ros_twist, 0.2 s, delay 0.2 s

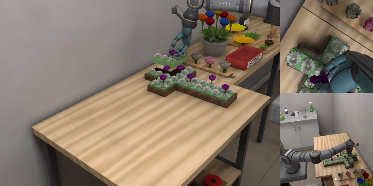R 637 81 137, 22 79 -57, -16 -55 -82, 16, tips 12 24 104, 18 53 105, 3 52 105. Base. Camera -96 1100 647, 58 -64 -49, -75 -67 -1

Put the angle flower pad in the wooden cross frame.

twist: {linear: {x: -0.001, y: 0.000, z: -0.007}, angular: {x: 0.00, y: 0.00, z: 0.00}}
gripper: {position: 0.002}
thumb: {thumb_x: 0.000, thumb_y: 0.000, thumb_z: 0.000}
index: {index_x: 0.000, index_y: 0.000, index_z: 0.000}
middle: {middle_x: 0.000, middle_y: 0.000, middle_z: 0.000}
cmd_vel: {linear: {x: 0.000, y: 0.000}, angular: {z: 0.00}}
